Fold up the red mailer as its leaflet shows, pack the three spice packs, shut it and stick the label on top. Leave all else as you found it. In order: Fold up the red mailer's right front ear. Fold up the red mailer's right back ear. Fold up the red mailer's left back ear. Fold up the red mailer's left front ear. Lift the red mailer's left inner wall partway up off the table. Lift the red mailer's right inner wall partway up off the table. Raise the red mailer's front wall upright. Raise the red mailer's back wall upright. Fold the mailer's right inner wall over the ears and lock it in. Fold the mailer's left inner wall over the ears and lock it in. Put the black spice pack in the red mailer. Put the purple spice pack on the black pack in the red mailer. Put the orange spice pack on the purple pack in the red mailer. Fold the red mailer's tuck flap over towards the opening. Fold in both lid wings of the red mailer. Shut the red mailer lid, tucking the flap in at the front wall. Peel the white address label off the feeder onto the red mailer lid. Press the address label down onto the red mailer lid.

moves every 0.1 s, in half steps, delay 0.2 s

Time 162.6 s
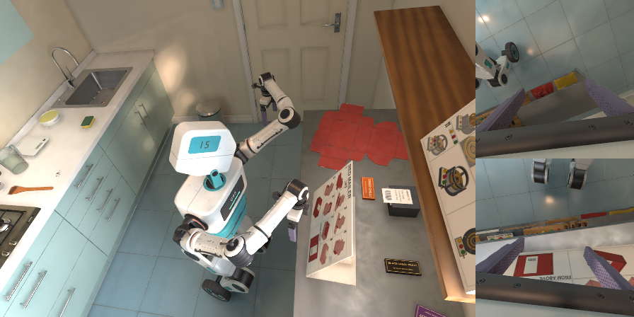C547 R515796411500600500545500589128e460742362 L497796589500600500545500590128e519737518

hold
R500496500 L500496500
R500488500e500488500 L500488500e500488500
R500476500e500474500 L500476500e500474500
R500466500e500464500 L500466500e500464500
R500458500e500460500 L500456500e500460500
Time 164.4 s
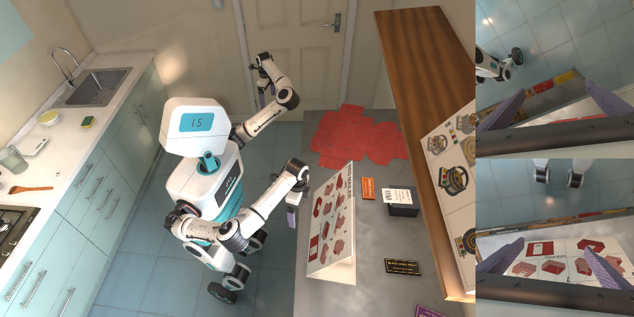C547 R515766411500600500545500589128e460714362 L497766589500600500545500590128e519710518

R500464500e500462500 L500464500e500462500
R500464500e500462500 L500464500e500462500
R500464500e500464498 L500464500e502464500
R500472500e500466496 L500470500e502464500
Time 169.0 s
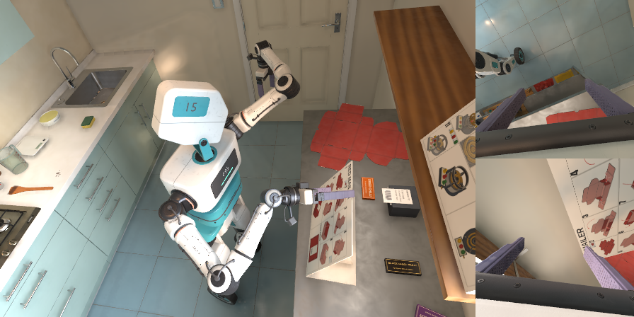C547 R552736405591537518461564566128e448737337 L497753589500600500545500590128e519693518

R409530421519544554500e475442488
R402522430519546550500e475446490
R397514440522548546500e475452492
R401510448522550540500e475458493
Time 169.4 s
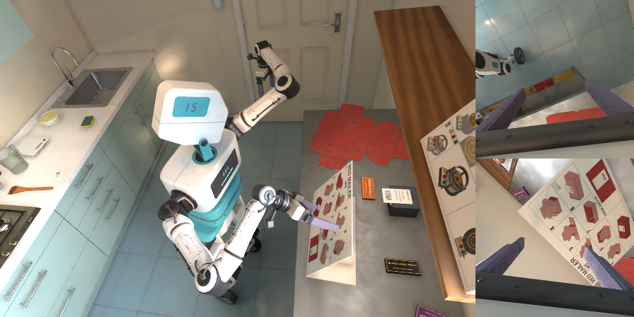C547 R534744386571570499466535587128e442725333 L497752589500600500545500590128e519693518

R414504459523552534500e476460496
R430502471522550526500e482470498
R448500479520544520500e484482496
R461502486519538516500e488484499
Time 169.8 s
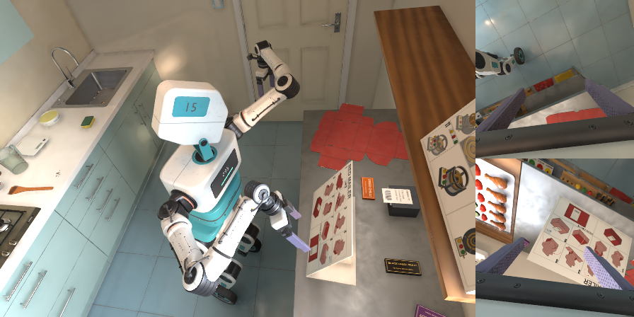C547 R513746376546588491496513599128e436715331 L497752589500600500545500590128e519693518

R471502489517536512500e490486499
R477500494515532510500e492490499
R480500494511528507500e494492499
R486500497510522505500e494494499
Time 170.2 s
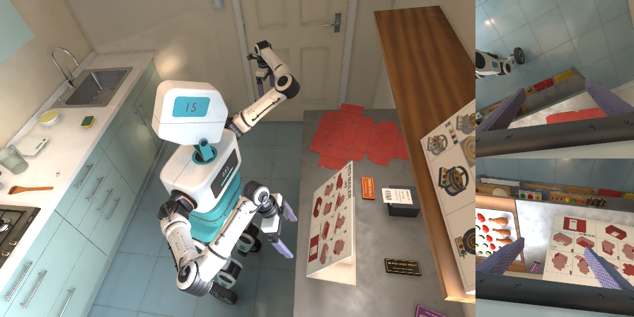C547 R505746373534594492525500597128e433712330 L497752589500600500545500590128e519693518

R490500497508518505500
R492500497506514503500
R494500499504508502500
R496500500502504502500
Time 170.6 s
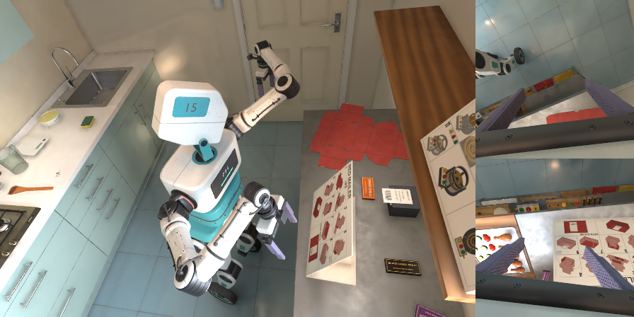C547 R502746372528596493541494591128e431711330 L497752589500600500545500590128e519693518

R500500500
hold
hold
L508498503506502501500
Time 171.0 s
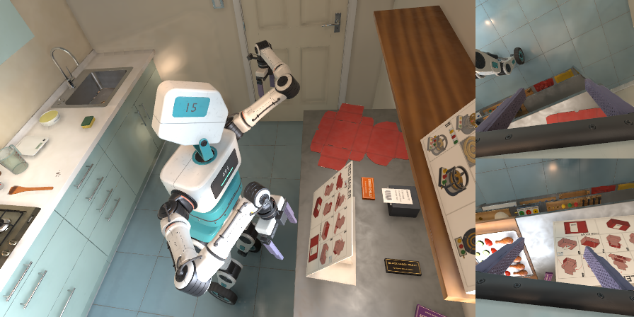C547 R501746372527596494544494590128e431711330 L497752589500600500545500590128e519693518

L551494517538514500500
L596488529572526499500
L612470529588530503500
L608450529592528503500
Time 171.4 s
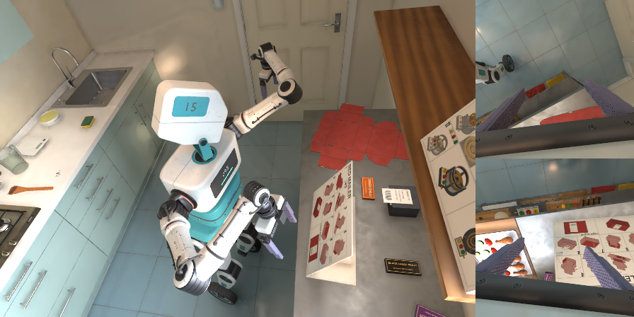C547 R501746372527596493543494590128e431711330 L505752593501598520551482584128e521696511

L600432524592526503500
L595418511590526503500
L593404491590526503500
L589394473592524501500
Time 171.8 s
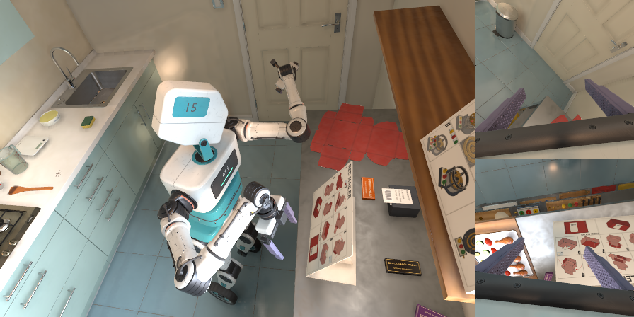C547 R501746372527596493543494590128e431710330 L529739598509562578567438541128e525720478

L585392450592524501500
L579394429592524501500
L569400406592524501500
L561410387595522499500
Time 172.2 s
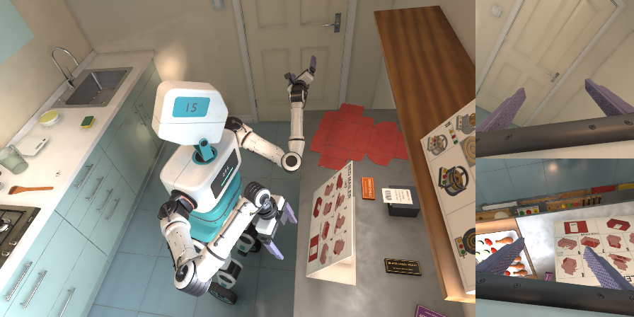C547 R501746372527596494543494590128e431711330 L548716590526498597570432480128e515753463

L547424372593520497500
L534438359591518495500
L519450347593516491500e462542516
L504462340595512489500
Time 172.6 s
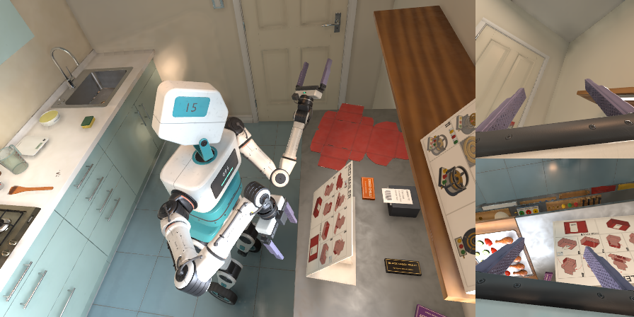C547 R501746372527596494543494590128e431711330 L560698564540438567562465430128e500781466

L485474342594508483500
L473486341595508477500
L463496342593506471500
L457506347592506465500
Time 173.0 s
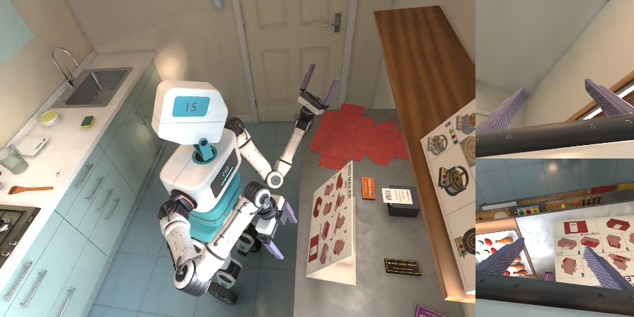C547 R501746372527596494543494590128e431710330 L559691528535407506555515418128e493791473

L452514353588508458500
L448520358585510454500
L445526364583510450500
L444530370580514445500
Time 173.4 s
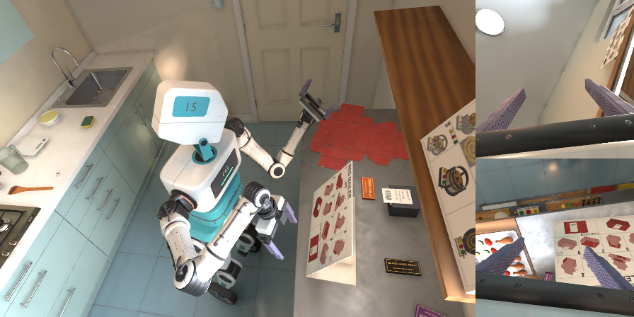C547 R501746372527596494543494590128e431710330 L549694495508418443560549437128e496795493

L444534376576518443500e579426556
L446536378574518441500e581410536
L446540378572520439500e577398518
L447546380570522437500e571386495
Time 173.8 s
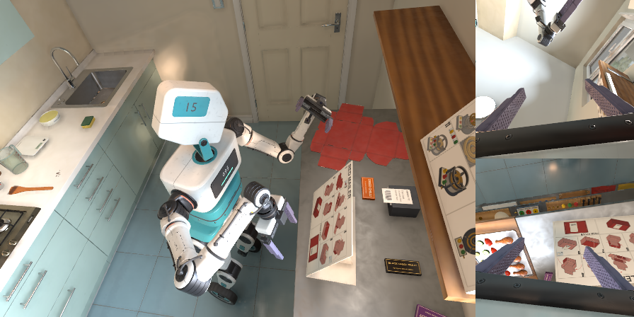C547 R501746372527596494543494590128e431710330 L536701466473467409576551459128e510785508

L453554381569522436500e559386472
L459564383567520434500e545390452
L472578391565514432500e532396445
L494590401561510428500e521402454
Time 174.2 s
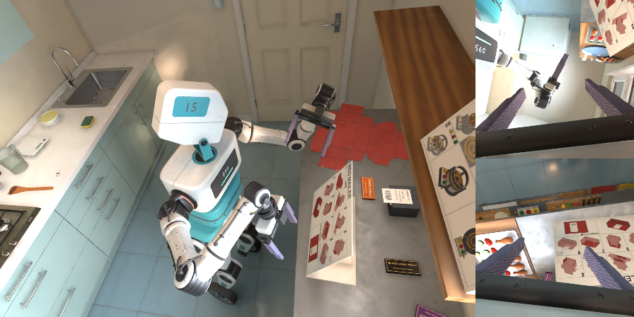C547 R501746372527596493543494590128e431710330 L524713439456533417589530465128e525762506

L529600426558506425500e514408477
L565602452552502423500e507426487
L584584480541500430500e505440507
Re498500500 L585558498530498443500e505442529
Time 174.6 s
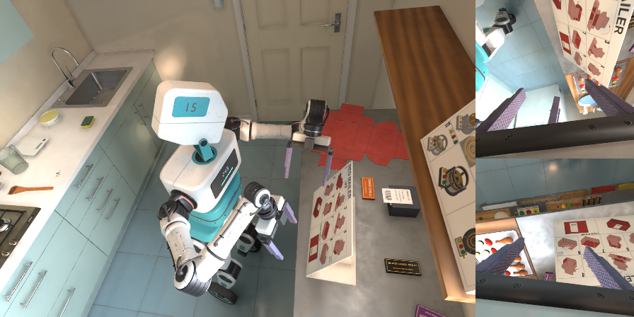C547 R501746372527596494543494590128e431710330 L525735420482585450593497463128e530742496

L560528506515496465500e503462526
L528504505503498486500e501482512
hold
hold
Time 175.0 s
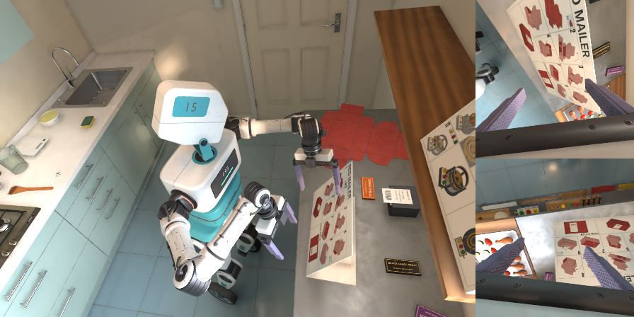C547 R501746372527596494543494590128e431710330 L538746419513594468587474459128e531731498

hold
hold
hold
L502500498
hold
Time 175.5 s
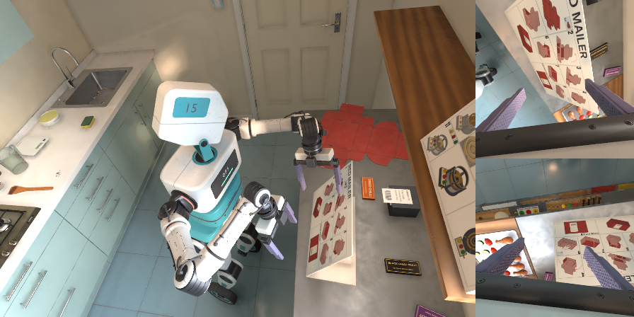C547 R501746372527596494543494590128e431711330 L539746419513594467587473460128e531730499

L502500500
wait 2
B500500501
B500500505
B500500512
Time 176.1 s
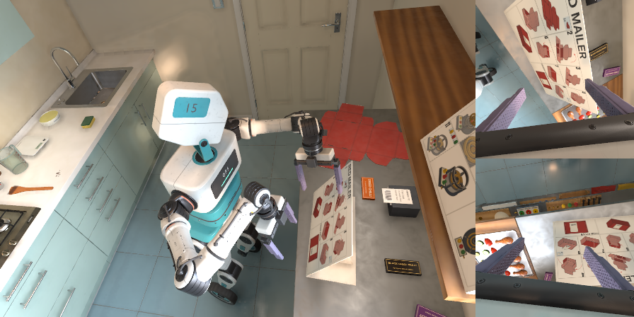C547 R501746372527596494543494590128e431711330 L539746419514593467587473460128e531730499

B500500518
B499500524
B499500531
R500500502 L500500502 B499500537
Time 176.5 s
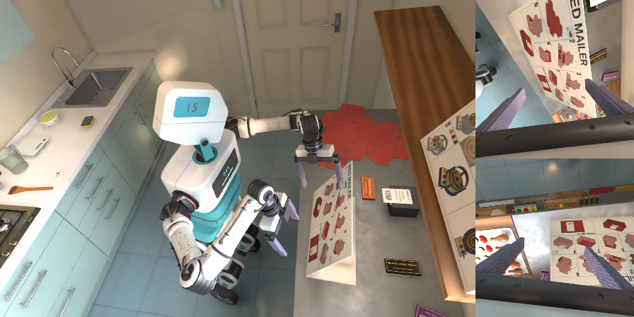C547 R505746375528596495540494592128e436711331 L540746424515593468589473463128e529730503

R502500502 B500500542
B500500548
B499500553
B499500557
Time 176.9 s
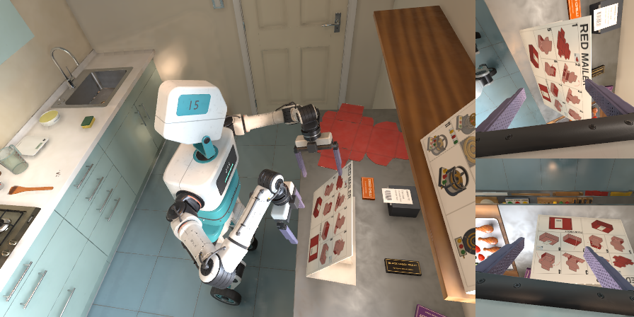C547 R514746387528596498528494596128e449711334 L543746440519593470593473475128e523730516

L498498502500498500500 B499500562
L500500502 B499500566
R500500502 B499500570
B499500573
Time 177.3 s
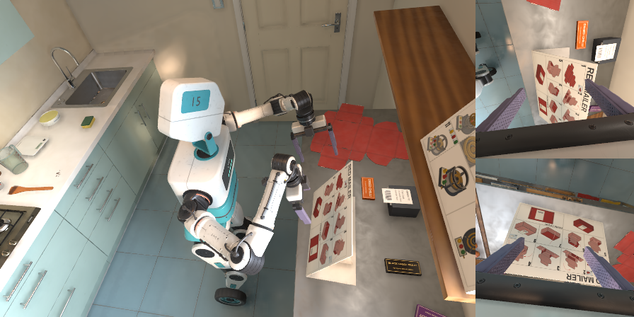C547 R525746407528596503510494599128e470711342 L544746464524593474596473493128e510730534

B498500576
B498500578
B499500579
B499500581
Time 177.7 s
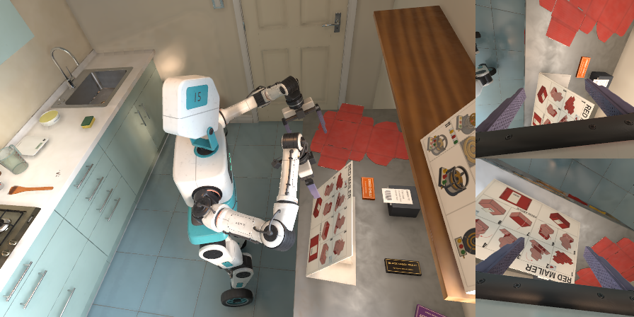C547 R532746434526596510487494599128e494710358 L538746494530593480595473515128e490730554

R502500500 B499500582
B499500582
B498500582
B498500581
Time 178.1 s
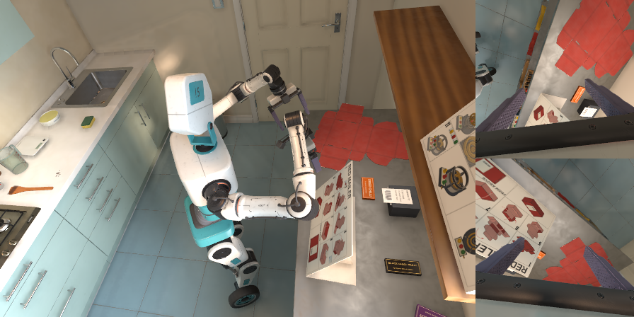C547 R534746464523596516462494592128e516710381 L524746524534593488588473539128e462730570

B499499580
B499499579
B499500576
B499500573
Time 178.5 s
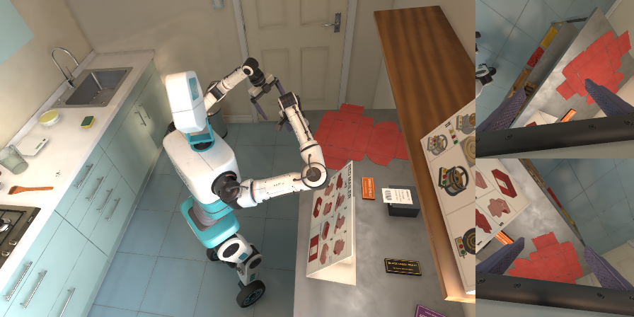C547 R528746494518596521440494580128e531710409 L503746549536593497576473560128e432730578

B499500570
B499500567
B499500563
B499500559
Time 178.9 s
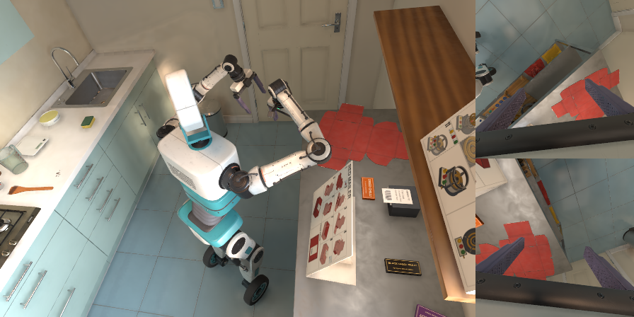C547 R516746519513596525424494565128e539710437 L480746567535593505560473575128e403730579

B499500554
R500500498 B499500549
B499500543
L502500498 B499500537
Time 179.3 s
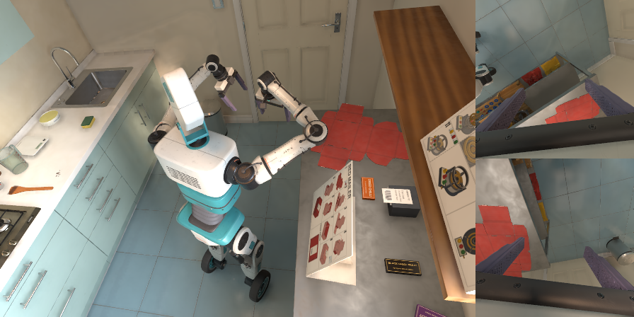C547 R503746536508596527414494550128e540710461 L458746577534593511546473585128e380730575

B500500532
B500500526
R502500500 B500500520
B500500513
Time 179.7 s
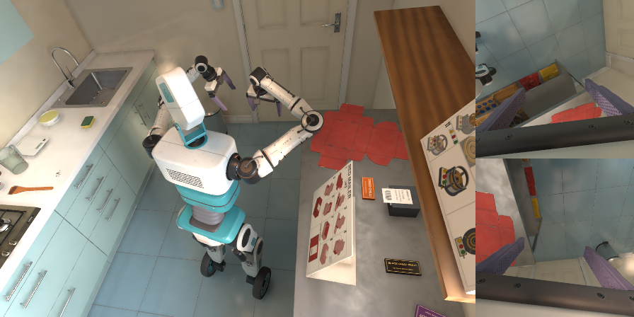C547 R493746545505596527409494540128e538710476 L445746581532593515536473589128e366730570

R502500498 L502500500500502500500 B500500507
B501500502
B506500500
B513500499
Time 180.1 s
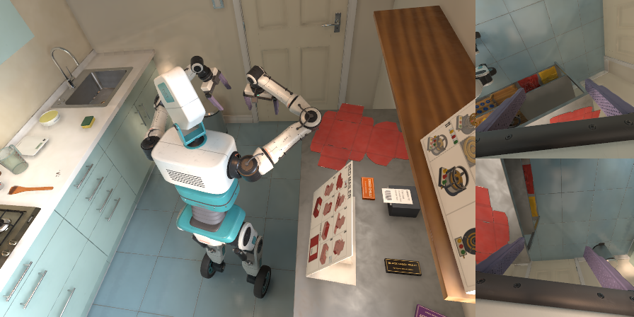C547 R490746548504596528407494537128e537711481 L441746582532593516534473590128e361730568

B521500500
B527500500
B534500500
L500500500 B540500501
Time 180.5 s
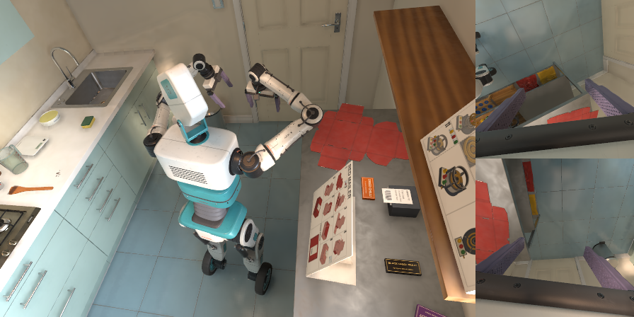C547 R493746554504596528407494537128e539711486 L443746588532593516534473590128e363730573

B545500501
B550500500
B555500500
B559500500
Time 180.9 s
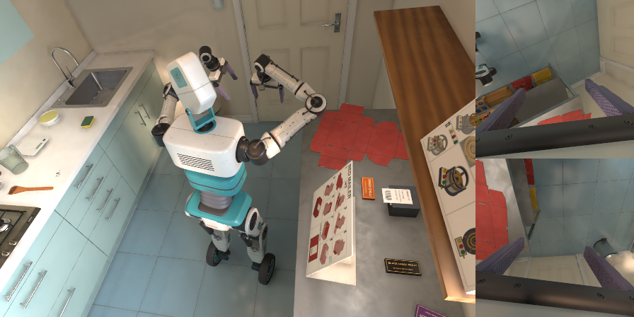C547 R500746571504596528407494537128e546711502 L450746605532593516534473590128e370730588

B562500500
B565500501
B567500501
B569500500
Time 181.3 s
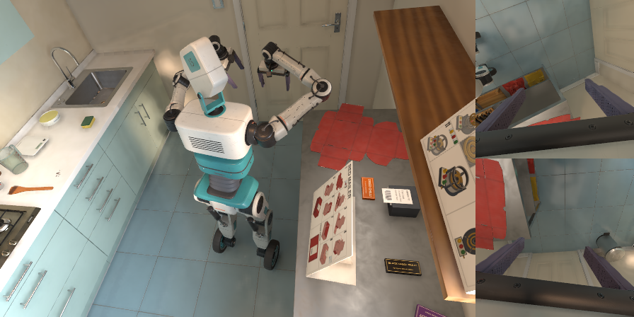C547 R510746596504596528407494537128e556711526 L460746630532593516534473590128e379730613

B570500500
B570500500
B570500501
B569500501
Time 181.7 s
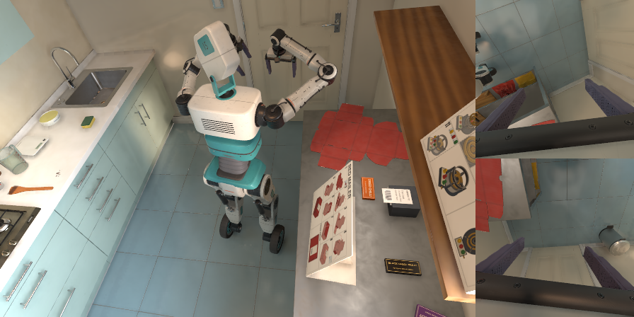C547 R522746625504596528407494537128e567711555 L472746659532593516534473590128e391730641

B566500500
B563500500
B561500500
B557500500
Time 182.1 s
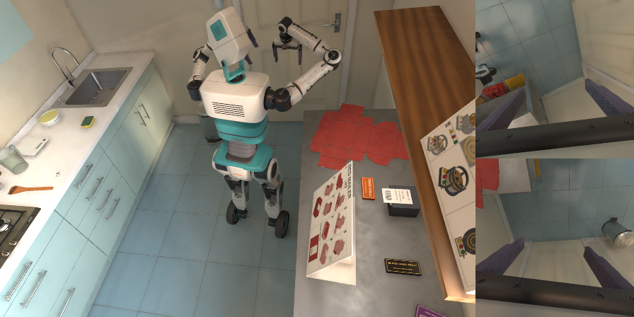C547 R533746654504596528407494536128e579711584 L483746688532593516533473590128e402730670

B552500500
B547500501
B542500501
B537500500
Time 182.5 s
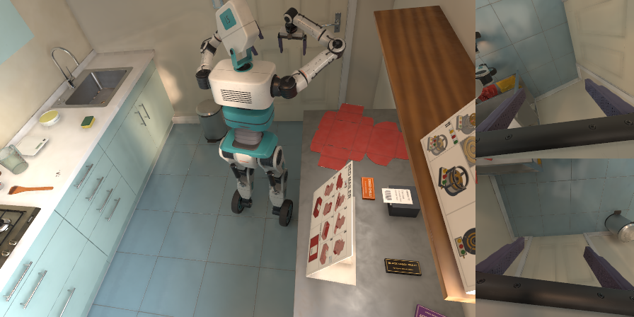C547 R543746677504596528407494536128e589711608 L493746711532593516533473590128e412730694

B531500500
B524500500
B517500500
B510500500
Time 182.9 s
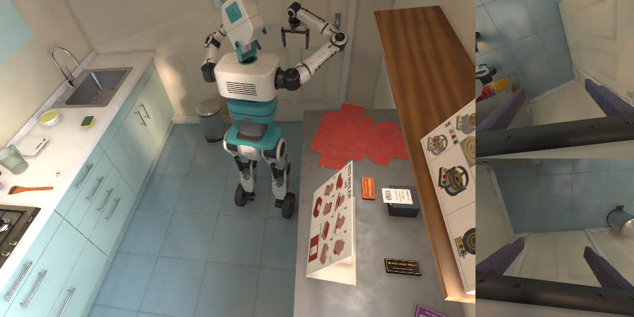C547 R548746692504596528407494536128e595711624 L498746725532593516533473590128e418730709

hold
B500500498
B499500494
B500500491
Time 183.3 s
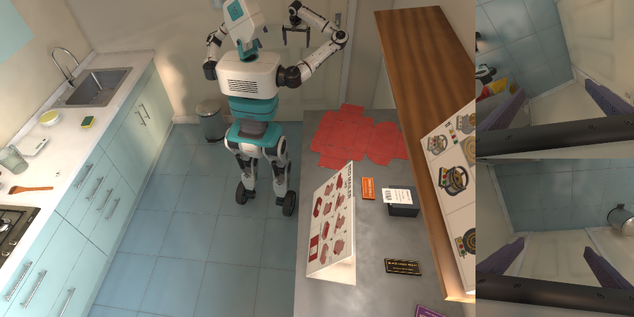C547 R550746695504596528407494536128e597711628 L500746729532593516533473590128e420730714

B500500488
B500500486
B500500485
B501500485
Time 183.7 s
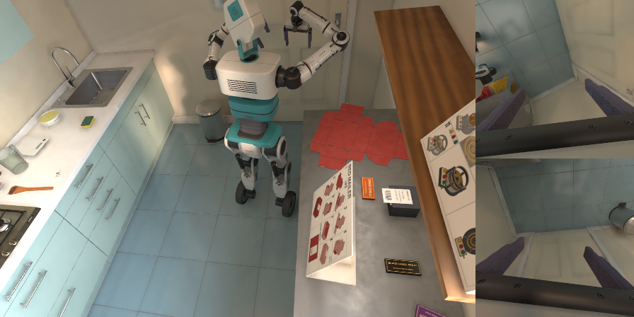C547 R552746692505596528408494539128e597711625 L504746727532593515536473589128e423730715

B501500486
B500500487
B500500489
B500500492
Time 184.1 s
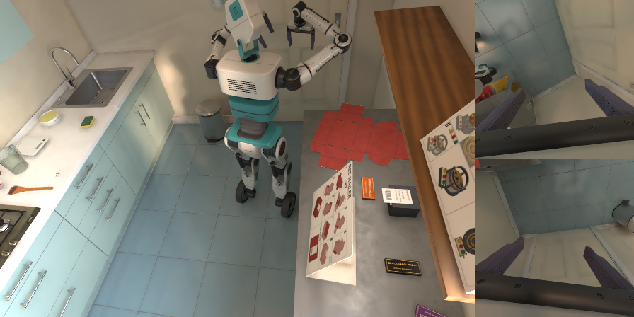C547 R557746688506596527410494543128e598711619 L509746726533593514540473588128e428730717

B500500496
hold
hold
B500500499
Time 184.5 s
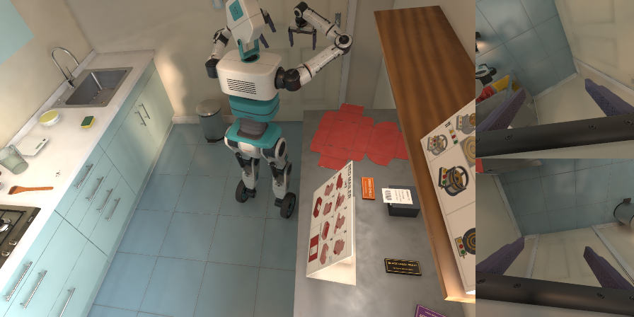C547 R558746687507596527411494545128e599711616 L512746725533593513542473587128e431730718

B500500498
B500500497
B500500497
B500500497
B500500496
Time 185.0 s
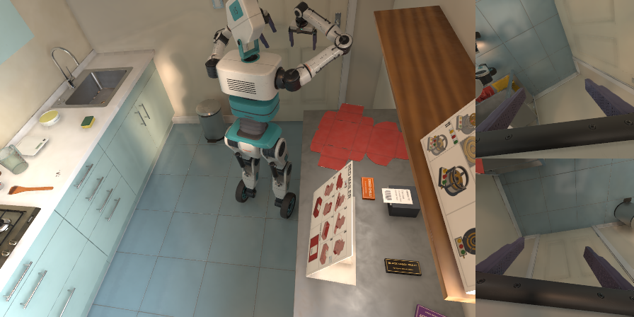C547 R559746686507596527411494546128e599711615 L513746725533593513543473586128e432730718

B500500495
B500500495
B500500495
B500500494
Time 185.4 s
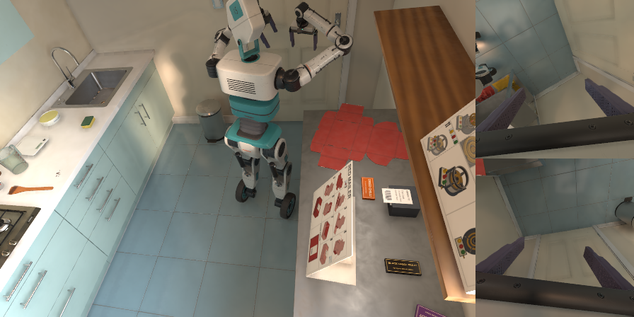C547 R560746685507596527412494547128e599711614 L514746724534593512544473586128e433730719

B500500494
B500500493
B500500493
B500500493
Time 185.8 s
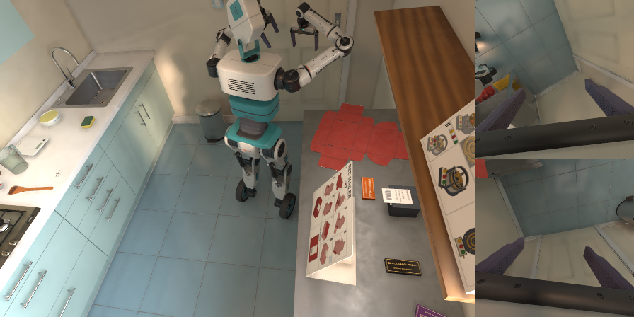C547 R561746683508596527413494548128e599711611 L516746723534593512545473585128e435730720

B500500493
B499500492
B499500491
B500500491
